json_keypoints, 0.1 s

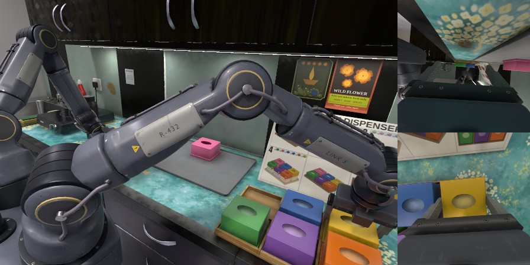R 501 -663 62, 42 1 -91, 1 -100 0, 100. L 384 104 70, 1 -88 -47, 100 2 0, 110. Base. Camera -81 -565 462, 78 51 -36, 55 -83 3
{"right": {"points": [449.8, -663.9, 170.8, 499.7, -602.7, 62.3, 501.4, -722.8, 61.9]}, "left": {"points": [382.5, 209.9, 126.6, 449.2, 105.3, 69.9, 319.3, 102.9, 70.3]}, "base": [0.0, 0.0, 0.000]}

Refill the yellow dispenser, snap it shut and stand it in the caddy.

{"right": {"points": [449.9, -663.8, 169.7, 500.2, -598.0, 61.2, 501.0, -728.0, 60.7]}, "left": {"points": [382.6, 209.9, 126.5, 449.4, 105.2, 69.8, 319.4, 102.9, 70.2]}, "base": [0.1, 0.0, 0.000]}
